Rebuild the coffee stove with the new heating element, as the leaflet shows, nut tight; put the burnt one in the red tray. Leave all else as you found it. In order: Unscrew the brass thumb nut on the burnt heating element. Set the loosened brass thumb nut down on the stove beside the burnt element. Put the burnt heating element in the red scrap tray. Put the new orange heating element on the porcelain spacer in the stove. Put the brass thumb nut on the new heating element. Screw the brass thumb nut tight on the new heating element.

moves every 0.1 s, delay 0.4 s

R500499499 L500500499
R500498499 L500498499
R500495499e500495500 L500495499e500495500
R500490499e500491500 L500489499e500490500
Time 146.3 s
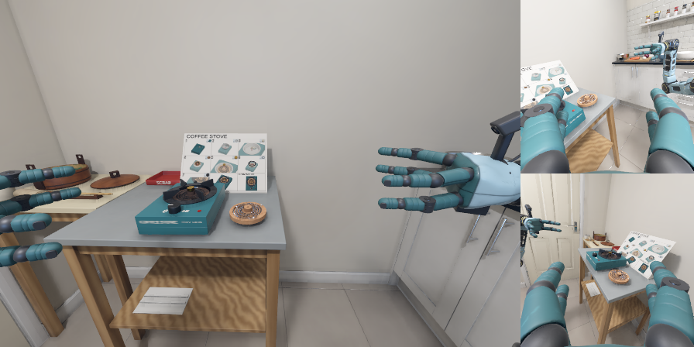C519 R553526320414507551549485586112t519434631i519566631m481566631r481434631e605598282 L433530300581507559558514419112t519566631i519434631m481434631r481566631e383596239 E483518

R500484499e499484500 L500484499e500484500
R500478498e500479500 L500478498e500479500
R500472498e501473500 L500473499e500474501
R500467498e503468500 L500468499e499469502
R500467499e502468500 L500468499e499469502
R500468499e502469500 L500468499e499469501
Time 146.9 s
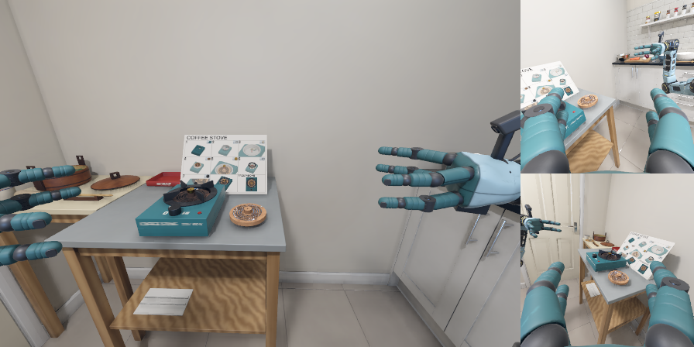C519 R553526320414507551549485586112t519434631i519566631m481566631r481434631e605596282 L433529300581507559558514419112t519566631i519434631m481434631r481566631e383595240 E483518

R500471499e500472500 L500470498e500471500
R500472499e499472500 L500471498e500472500
R500472499e499473500 L500471498e500472500
R500471499e500472500 L500471499e500472500
R500470499e501471500 L500471499e500471501
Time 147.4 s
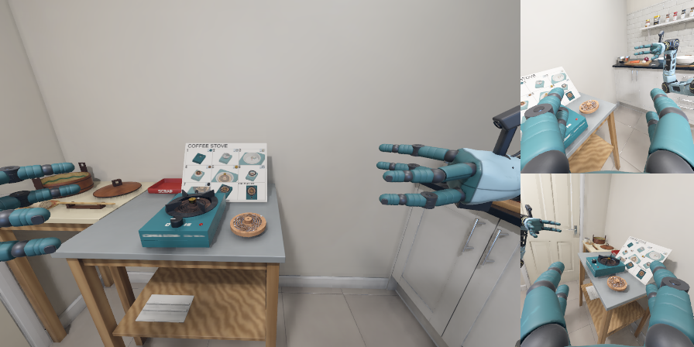C519 R553524320414507551549485586112t519434631i519566631m481566631r481434631e606595282 L433528300581507559558514419112t519566631i519434631m481434631r481566631e383594240 E483518

R500471498e500472500 L500472499e500473500
R500473498e499474500 L500473499e501474500
R500473498e499473500 L499472499e501473500
R500472499e500472500 L499471498e500472500
R500472499e500473500 L500472498e500473500
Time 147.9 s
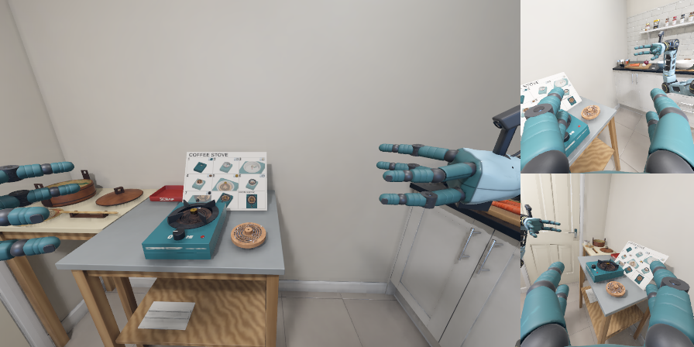C519 R553524320414507551549485586112t519434631i519566631m481566631r481434631e606595282 L433528300581507559558514419112t519566631i519434631m481434631r481566631e383594240 E483518

R500472499e500472500 L500472498e500473500
R500472499e500473500 L500472499e500473500
R500472499e500472500 L500472499e500473500
R499472499e500473500 L500473499e500473500
R499472498e500473500 L500473499e500473500
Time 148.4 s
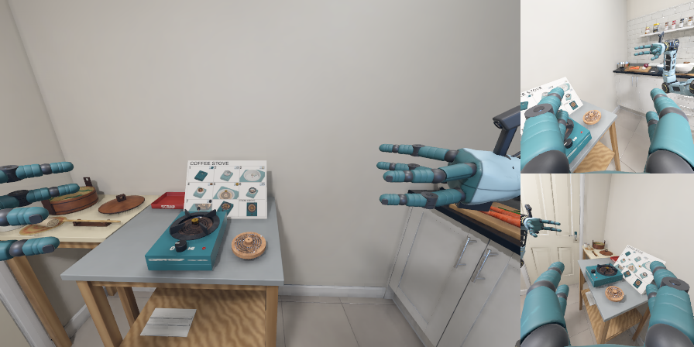C519 R553525320414507551549485586112t519434631i519566631m481566631r481434631e606595282 L433528300581507559558514419112t519566631i519434631m481434631r481566631e383594240 E483518

R500472498e500473500 L500473499e500473500
R500473498e499474500 L500473498e500474500
R500473499e500473500 L500473498e500473500
R500474499e499474500 L500474498e500474500
R500475499e499476500 L500475499e501476499
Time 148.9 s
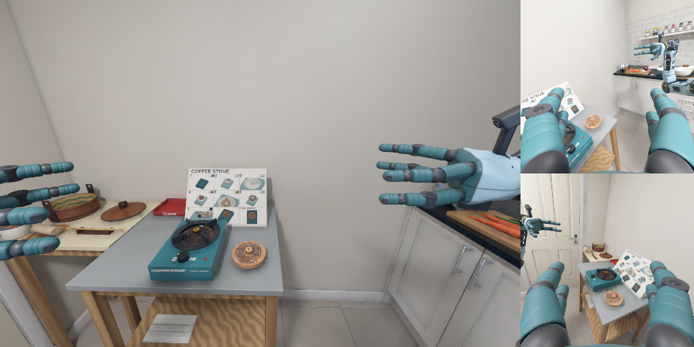C519 R553524320414507551549485586112t519434631i519566631m481566631r481434631e606595282 L433528300581507559558514419112t519566631i519434631m481434631r481566631e383594240 E483518

R500479498e496480499 L500479499e502479498
R500484498e497485499 L500484499e502484498
R500490498e498491500 L500490499
hold
hold
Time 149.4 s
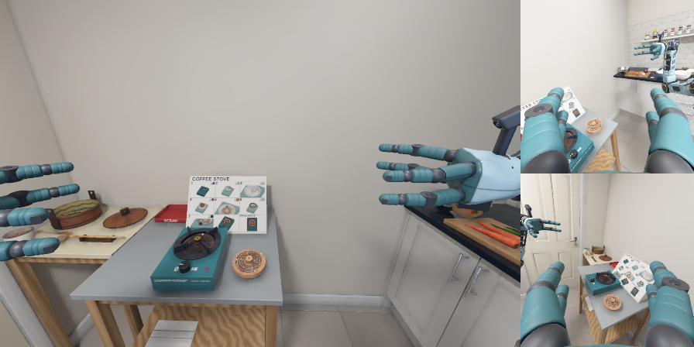C519 R553525320414507551549485586112t519434631i519566631m481566631r481434631e605595282 L433528300581507559558514419112t519566631i519434631m481434631r481566631e383594240 E483518

hold
L500499498
hold
hold
R500499499
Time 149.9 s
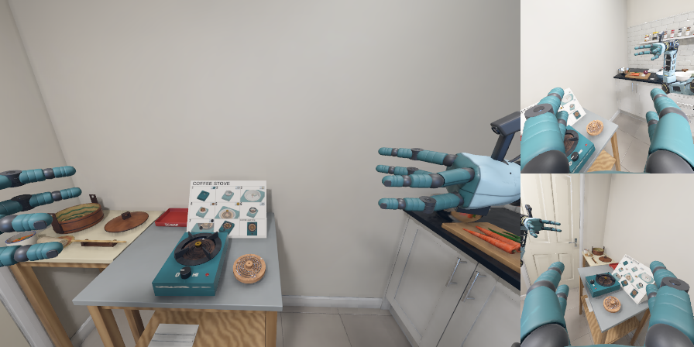C519 R553526320414507551549485586112t519434631i519566631m481566631r481434631e605598282 L433529300581507559558514419112t519566631i519434631m481434631r481566631e383596239 E483518

B503504495
B509512488
B515520479
B521527471
B527534463
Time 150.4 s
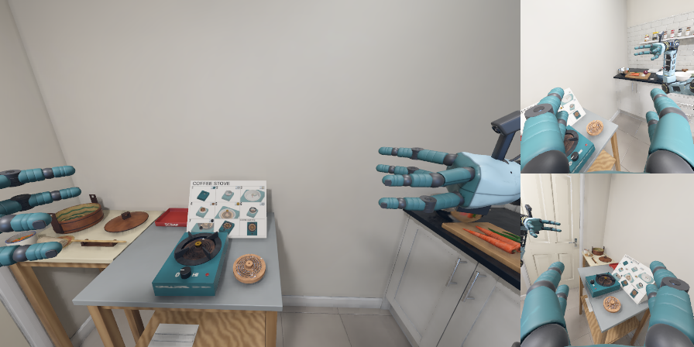C519 R553526320414507551549485586112t519434631i519566631m481566631r481434631e604598282 L433529300581507559558514419112t519566631i519434631m481434631r481566631e383596240 E483518

B532540456
L499500500 B537545450
B540549445
B543553442
B545555439
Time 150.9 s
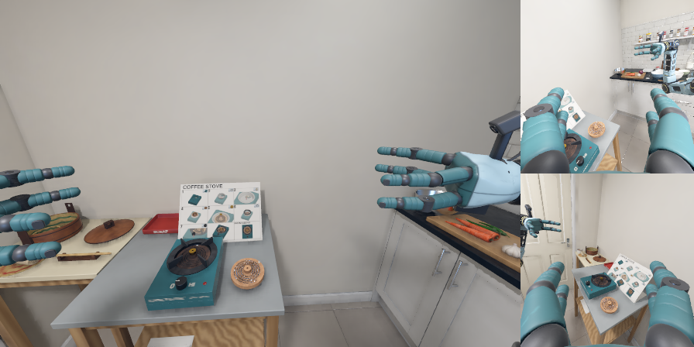C519 R553526320414507551549485586112t519434631i519566631m481566631r481434631e604597282 L433529300581507559558514419112t519566631i519434631m481434631r481566631e383596240 E483518

B546556438
B546555438
B545554440
B543552442
B540549446
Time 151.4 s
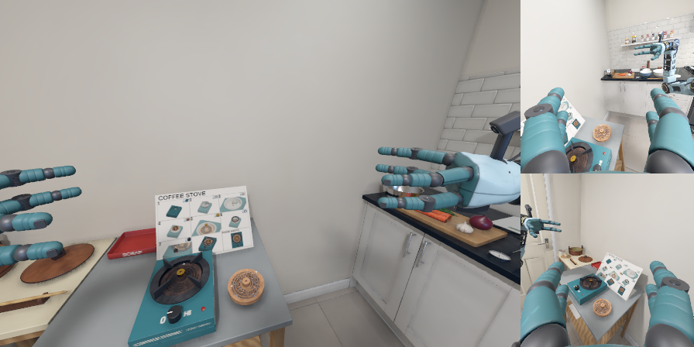C519 R553526320414507551549485586112t519434631i519566631m481566631r481434631e605598282 L433529300581507559558514419112t519566631i519434631m481434631r481566631e384596240 E483518

B536545451
B532540457
B526533463
B521526471
B515519479
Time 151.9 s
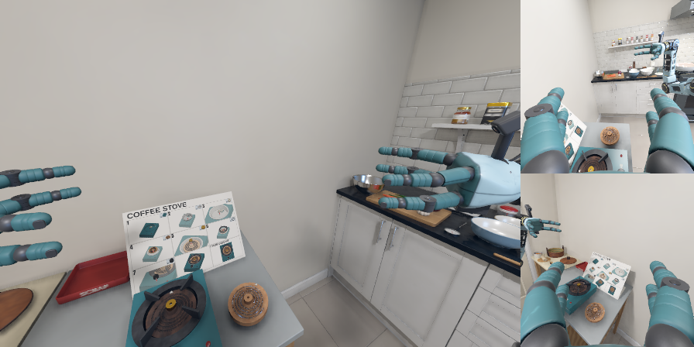C519 R553526320414507551549485586112t519434631i519566631m481566631r481434631e605597282 L433529300581507559558513419112t519566631i519434631m481434631r481566631e384596239 E483518

B509512488
hold
hold
hold
hold
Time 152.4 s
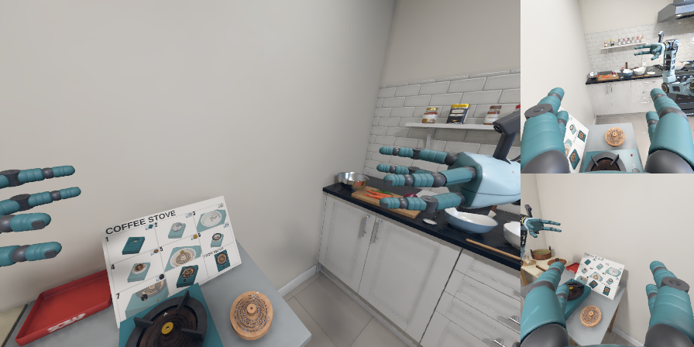C519 R553526320414507551549485586112t519434631i519566631m481566631r481434631e606597281 L433529300581507559558513419112t519566631i519434631m481434631r481566631e384596239 E483518

hold
hold
hold
hold
hold
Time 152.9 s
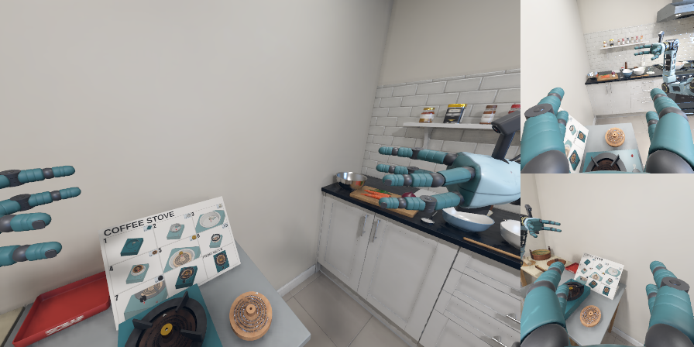C519 R553526320414507551549485586112t519434631i519566631m481566631r481434631e604597282 L433529300581507559558514419112t519566631i519434631m481434631r481566631e383596239 E483518

hold
hold
E505505
E526525
E558555
E588583
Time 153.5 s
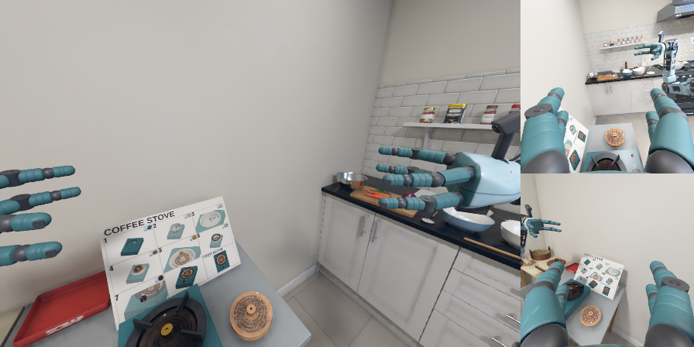C519 R553526320414507551549485586112t519434631i519566631m481566631r481434631e605597282 L433529300581507559558514419112t519566631i519434631m481434631r481566631e383596239 E483518

E604598
E599593
E573569
hold
hold
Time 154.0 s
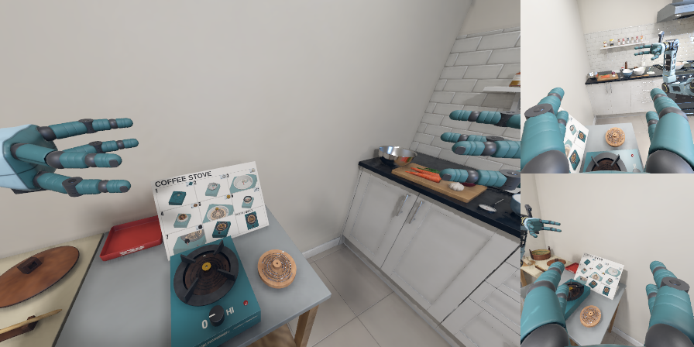C535 R578520301432507573572485568112t519434631i519566631m481566631r481434631e616591249 L457523316594507533532514406112t519566631i519434631m481434631r481566631e392590272 E499534

hold
hold
hold
hold
hold
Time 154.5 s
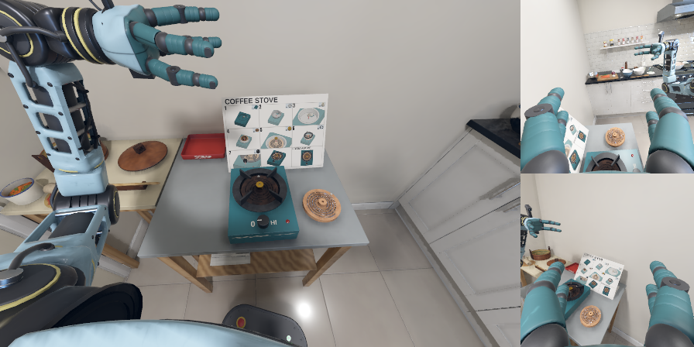C548 R594514280453507588586485548112t519434631i519566631m481566631r481434631e618586220 L480518325599507508507514401112t519566631i519434631m481434631r481566631e406585299 E514548

hold
L501497497497501498500
L504494495492502496500
L507490493485504493500e500498501
L510486491477507491500e499496501
L512481489470509488500e498495501
L514477488462512486500e499495502
L514473487454515485500e500495503
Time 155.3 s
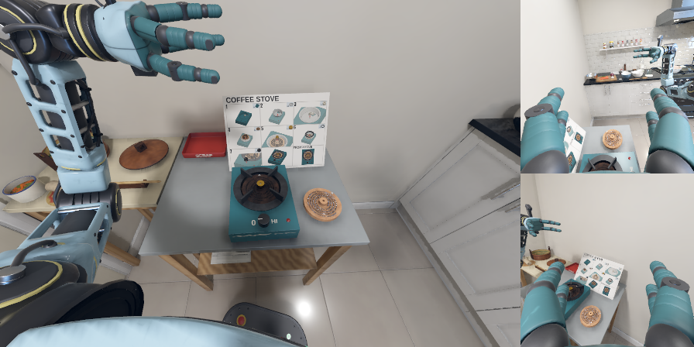C548 R594514280453507588587485548112t519434631i519566631m481566631r481434631e618586220 L482516324600504506506506400112t519566631i519434631m481434631r481566631e407584300 E514548

L514469489445518484500e500494503
L513466493437522484500e500494503
L511465499430525484500e500494503
L509465507423529484500e500493503
L508467517416532484500
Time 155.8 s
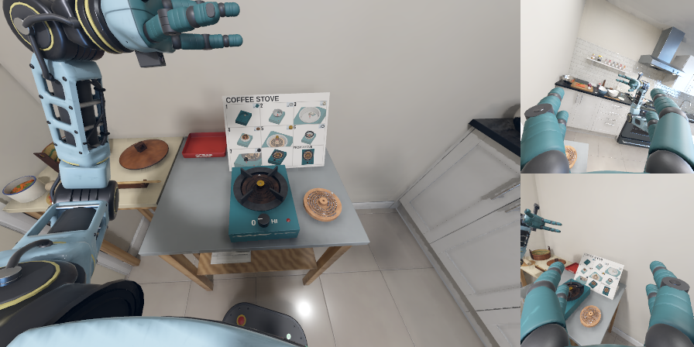C548 R594514280453507588587485548112t519434631i519566631m481566631r481434631e618586220 L488506320599485492486453413112t519566631i519434631m481434631r481566631e406582301 E514548

L507470529411535484500
L506477541407538483500
L506486553404540481500
L505499565401541478500
L505514574400540475500
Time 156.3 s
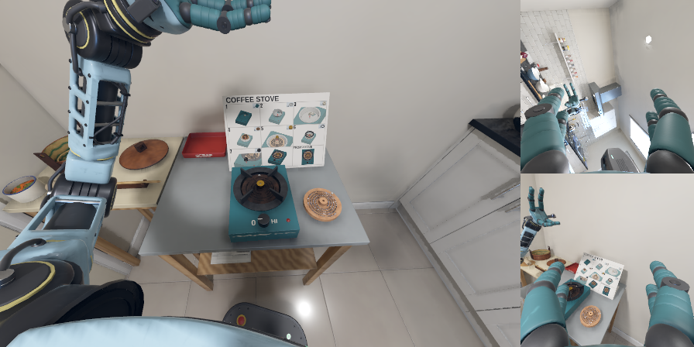C548 R594514280453507588587485548112t519434631i519566631m481566631r481434631e618586220 L492492323587452489453413511112t519566631i519434631m481434631r481566631e406578302 E514548

L505531580399537471500
L504548583400533467500e497491501
L502564581402527463500e497491501
L498577575406519459500e497490501
L493589567410510457500e497490501
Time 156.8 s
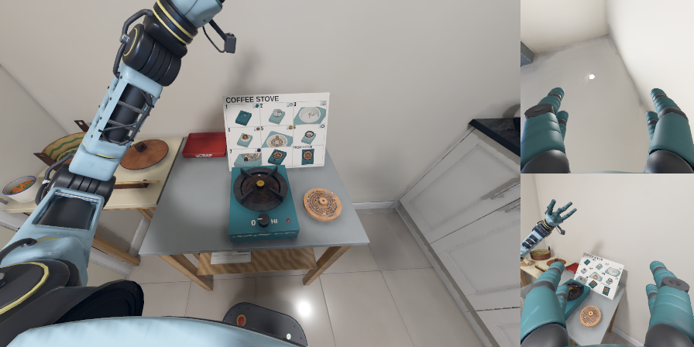C548 R594514280453507588587485548112t519434631i519566631m481566631r481434631e618586220 L494491350571435527480518596112t519566631i519434631m481434631r481566631e405575303 E514548

L489597556415502457500e495489500
L484601544420495458500e496490500
L479601532427487460500e498491501
L476598521434482463500e497492500
L474591510442477467500e499494501
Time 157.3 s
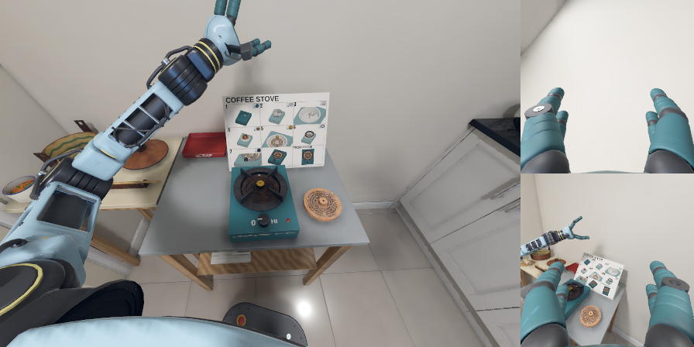C548 R594514280453507588587485548112t519434631i519566631m481566631r481434631e618586220 L494523382558472576538592505112t519566631i519434631m481434631r481566631e404572303 E514548

L473582502450475472500e499494501
L473571496457475477500e500496501
L475560492465476481500e500495501
L479547490472479486500e500496501
L483536490479482490500e500496501
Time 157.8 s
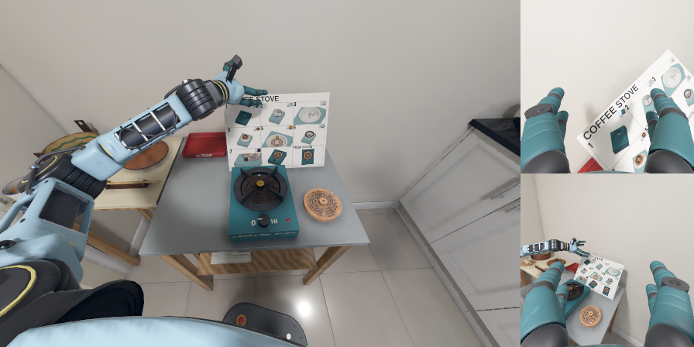C548 R594514280453507588587485548112t519434631i519566631m481566631r481434631e618586220 L485563392537527589582536455112t519566631i519434631m481434631r481566631e402569302 E514548

L487525492485487493500
L492514495
hold
L498501498498499500500
hold
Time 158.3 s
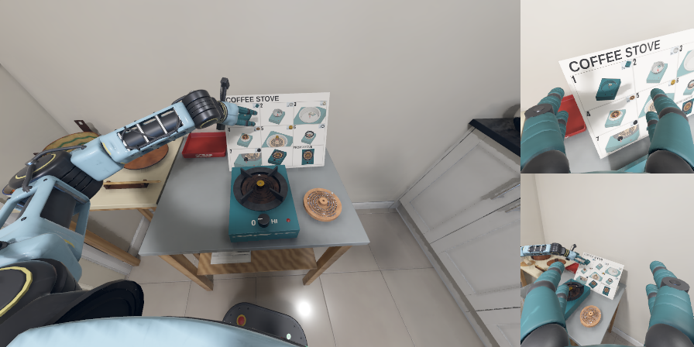C548 R594514280453507588587485548112t519434631i519566631m481566631r481434631e618586220 L476584388521555581597502474112t519566631i519434631m481434631r481566631e402568302 E514548

hold
hold
hold
hold
L499499499
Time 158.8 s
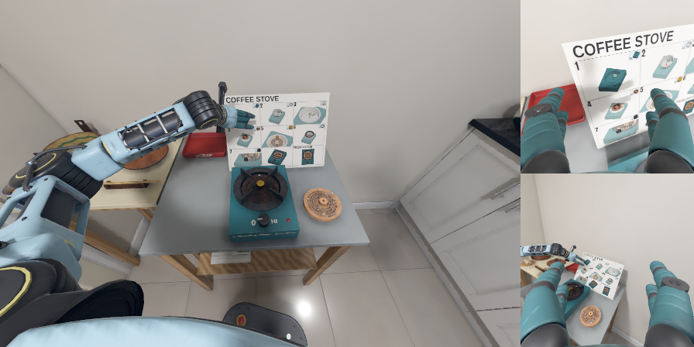C548 R594514280453507588587485548112t519434631i519566631m481566631r481434631e618586220 L475585388519558579597500477112t519566631i519434631m481434631r481566631e402568302 E514548

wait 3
R496499501500498502500 L499499499
R491498504500495505500
R483496508500490511500
R476494512500486516500
R469491515500481523500e494510509
R464487516499476530500e492512511
R462484518496472537500e491515513
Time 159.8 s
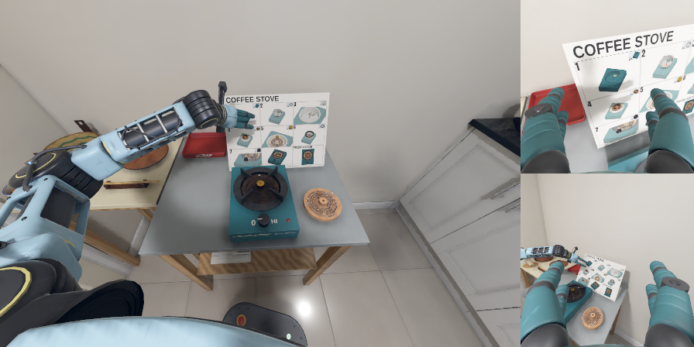C548 R591514281449505586585489552112t519434631i519566631m481566631r481434631e617586221 L475585388519558579597500477112t519566631i519434631m481434631r481566631e402568302 E514548

R462481519493468545500e488517517
R464479522489465552500e485520520
R469479527483462559500e481522522
R476482536476460565500e478523523
R481491548467458570500e475524524
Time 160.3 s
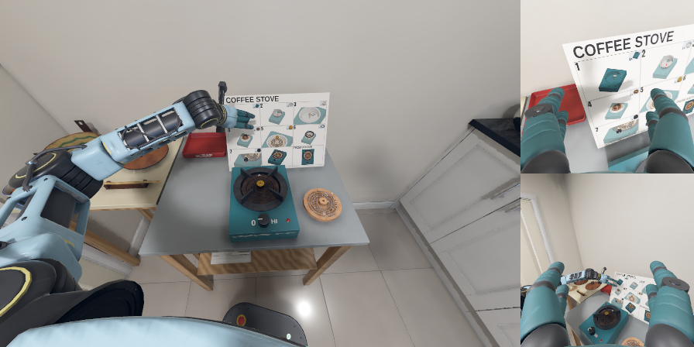C548 R577508288426480565560524576112t519434631i519566631m481566631r481434631e615590226 L475585388519558579597500477112t519566631i519434631m481434631r481566631e402568302 E514548

R483506564458457573500e473524525
R478527581448456575500e469524525
R465554596436453576500
R446581603426449578500e460522528
R430597595423447578500e459519528
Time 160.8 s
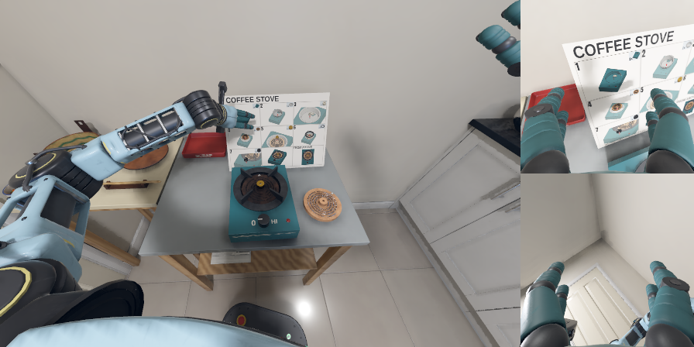C548 R567501304439431540469567567112t519434631i519566631m481566631r481434631e606599235 L475585388519558579597500477112t519566631i519434631m481434631r481566631e402568302 E514548

R424597577428452577500e460513528
R424588556436459573500e463507527
R428577540443468571500e466502527
R431568528448475569500e469498527
R433564520449482567500e472494528
